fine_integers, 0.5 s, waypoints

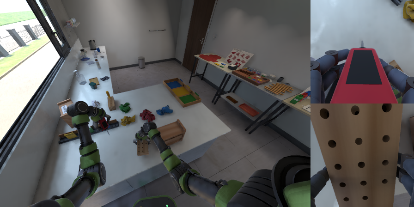R 536 58 896, 1 0 -100, 2 -100 0, 83, tips 0 -50 145, 12 50 146, -12 50 146. L 582 312 1125, -1 1 -100, 71 -70 -1, 35, tips 0 27 144, 12 -26 146, -12 -24 146. Base. Head -6 43. Camera 118 -7 1748, 72 -8 -69, -10 -99 0
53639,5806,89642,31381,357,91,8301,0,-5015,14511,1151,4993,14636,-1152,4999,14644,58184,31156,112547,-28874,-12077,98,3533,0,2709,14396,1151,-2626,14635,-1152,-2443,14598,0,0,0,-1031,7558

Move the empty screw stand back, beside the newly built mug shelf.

48174,4647,86766,30600,7001,58,6826,0,-705,13536,1151,1460,14137,-1152,1359,14139,58146,31143,112652,-28862,-12074,81,2034,0,-880,12699,1152,277,13505,-1152,374,13486,19,9,1,-1031,7558
